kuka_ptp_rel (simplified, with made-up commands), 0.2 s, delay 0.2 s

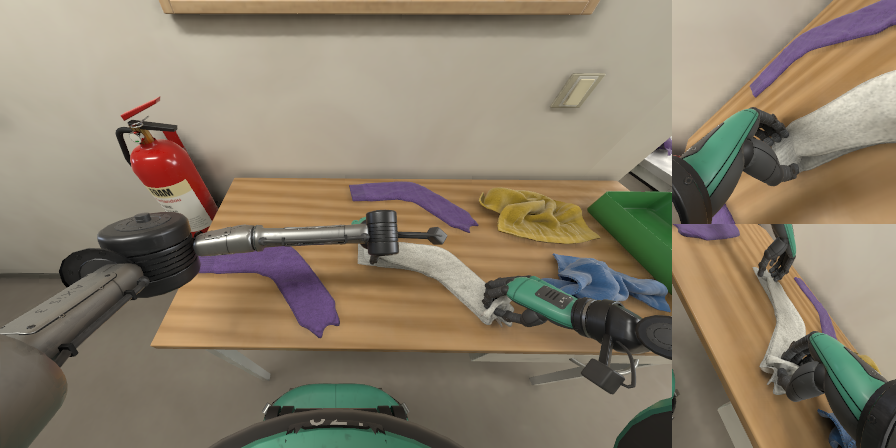R joints -39 25 37 133 69 -65 -42, 299 -342 835, 10 5 -99, 85 51 11, 1, tips 17 47 117, 20 62 123, 4 64 123, -12 67 122, -28 69 109. L joints 70 11 -89 97 28 -85 86, 454 -93 839, -1 0 -100, -100 4 1, 44, tips 15 -17 125, 21 -76 125, 4 -76 125, -13 -76 121, -28 -79 109. Torso joints 265. Base. Head 0 43. Camera 126 0 1316, 66 0 -75, 0 -100 0

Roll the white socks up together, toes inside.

R: PTP_REL {A1 0.43, A2 0.22, A3 -0.61, A4 -0.37, A5 -0.40, A6 0.23, A7 0.20}
R: GRIP(8.6)
R: SET_thumb({thumb_x -1.1, thumb_y -7.9, thumb_z 1.6})
R: SET_index({index_x 0.1, index_y 3.9, index_z 1.4})
R: SET_middle({middle_x 0.0, middle_y 1.9, middle_z 0.5})
R: SET_ring({ring_x 0.0, ring_y 2.8, ring_z 0.0})
R: SET_little({little_x -0.1, little_y 2.7, little_z 0.0})
L: PTP_REL {A1 0.00, A2 -0.06, A3 0.01, A4 -0.10, A5 0.02, A6 0.02, A7 -0.04}
L: GRIP(44.6)
